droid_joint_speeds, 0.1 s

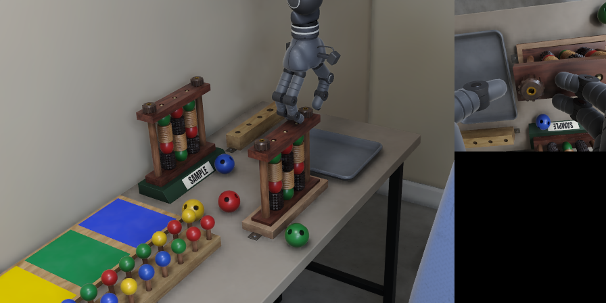R joints 134 36 -120 125 -69 27 86, 612 -165 208, 1 0 -100, 3 100 0, 58, tips 0 -41 167, 15 40 169, -15 40 169. Torso joints 519. Base. Camera -247 945 840, 63 -62 -46, -73 -68 -7

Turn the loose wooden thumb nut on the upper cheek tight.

[0.02, 0.00, 0.01, -0.01, -0.01, 0.02, -0.01, 0.60, 0.000, 0.000, 0.000, 0.000, 0.000, 0.000, 0.000, 0.000, 0.000, 0.000, 0.000, 0.000, 0.00]
